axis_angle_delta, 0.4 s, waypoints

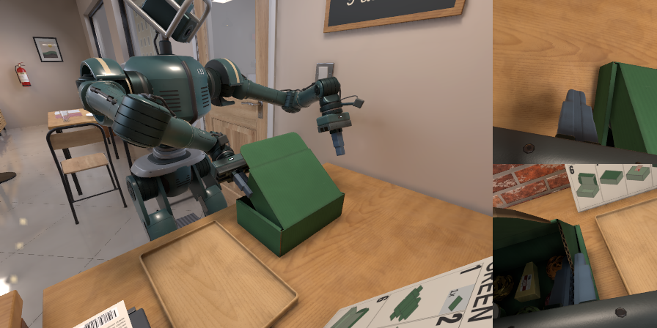R 429 -32 924, 90 -14 -42, -18 -98 -4, 2. L 527 287 972, 39 -12 -91, -20 -98 4, 0. Base. Camera 797 -419 1235, -64 65 -40, 72 69 -2

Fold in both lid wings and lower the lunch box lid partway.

right position: 0.0 0.0 -0.1; rotation: 0.24 0.96 -0.12 0.5; gripper: 0.0
left position: 2.0 -8.3 0.1; rotation: 0.32 0.93 0.17 17.5; gripper: 0.0
base: 0.0 0.0 0.0
